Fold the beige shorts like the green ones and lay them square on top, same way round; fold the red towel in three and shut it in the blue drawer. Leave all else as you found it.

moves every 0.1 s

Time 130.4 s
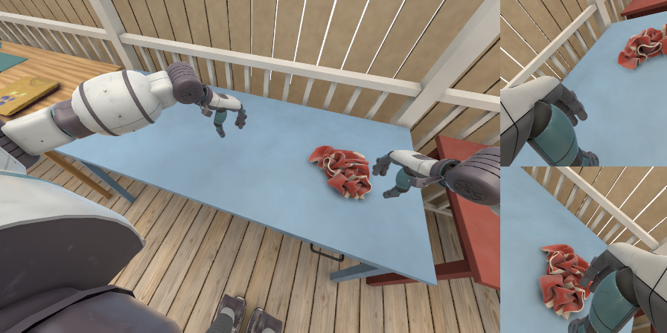C555 R606631324500600500507500600060t521518653i530598654m506598655e659572197 L482629385500600500423500437060t521482654i530402655m506402655e359579317 E522555

B504472504
B504473503
B504474503
B504475503
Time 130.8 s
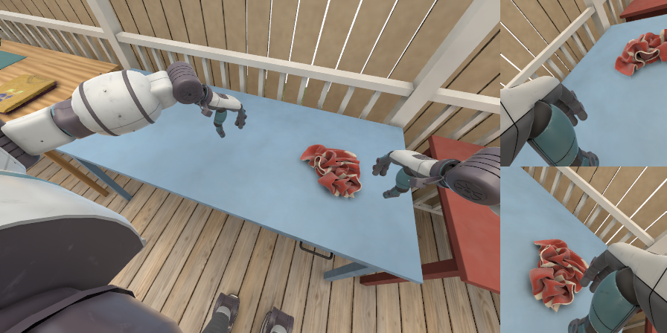C555 R606631324500600500507500600060t521518653i530598654m506598655e659572197 L482629385500600500423501437060t521482654i530402655m506402655e359579317 E522555

B504476503
B504477502
B503478502
B503480503
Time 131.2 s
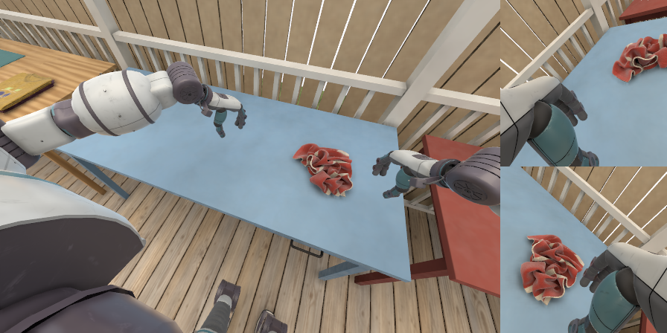C555 R606631324500600500507500600060t521518653i530598654m506598655e660572197 L482629385500600500423500437060t521482654i530402655m506402655e359579317 E522555

B503481503
B503482502
B502483501
B502485501
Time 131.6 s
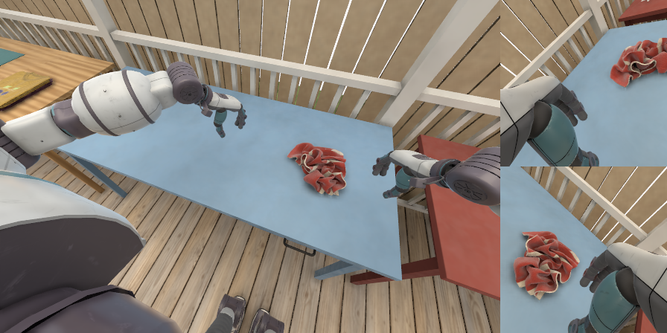C555 R606631324500600500507500600060t521518653i530598654m506598655e660572197 L482629385500600500423500437060t521482654i530402655m506402655e359579317 E522555

B502486502
B502488502
B502489502
B501490501
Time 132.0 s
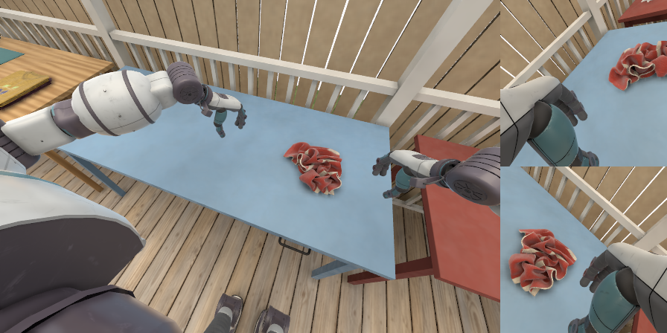C555 R606631324500600500507500600060t521518653i530598654m506598655e660572197 L482629385500600500423500437060t521482654i530402655m506402655e360579317 E522555

B501491501
B501493500
B501494500
B501495501
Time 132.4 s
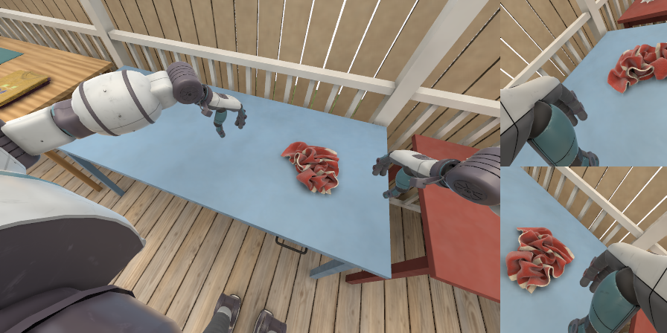C555 R606631324500600500507500600060t521518653i530598654m506598655e660572197 L482629385500600500423500437060t521482654i530402655m506402655e360579317 E522555

hold
B500499500
hold
hold
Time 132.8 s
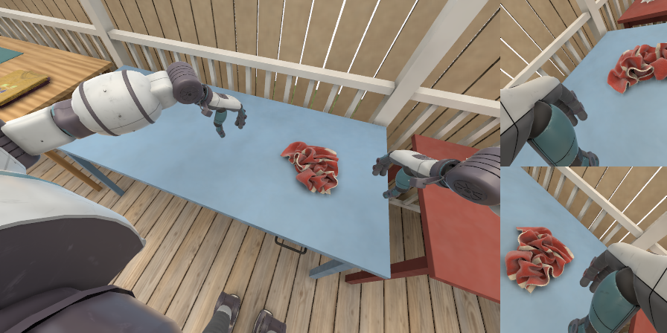C555 R606631324500600500507500600060t521518653i530598654m506598655e661572197 L482629385500600500423500437060t521482654i530402655m506402655e360579316 E522555

hold
hold
E499501
E484503
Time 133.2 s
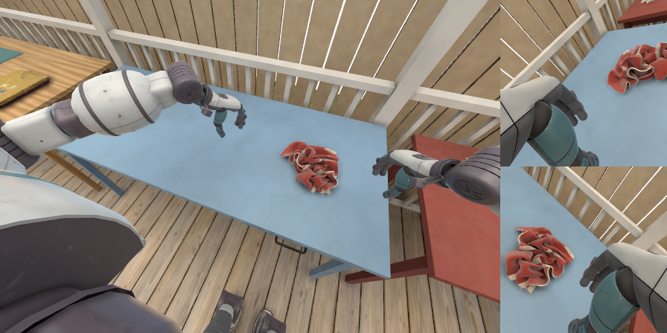C555 R606631324500600500507500600060t521518653i530598654m506598655e661572197 L482629385500600500423500436060t521482654i530402655m506402655e360579316 E522555

E458506
E430509
E417511
E427510
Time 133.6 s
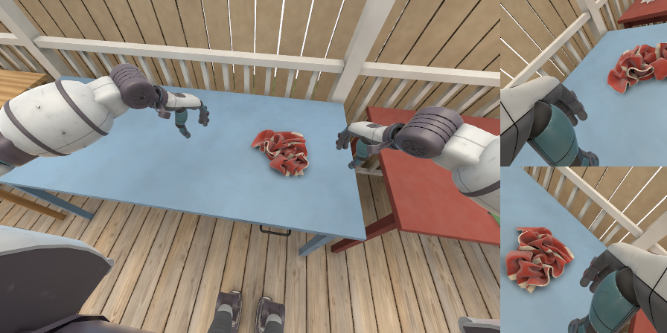C557 R579630349500600500481500598060t521518653i530598654m506598655e664571241 L442628376500600501442501418060t521482654i530402655m506402655e343579277 E507557

hold
hold
hold
hold
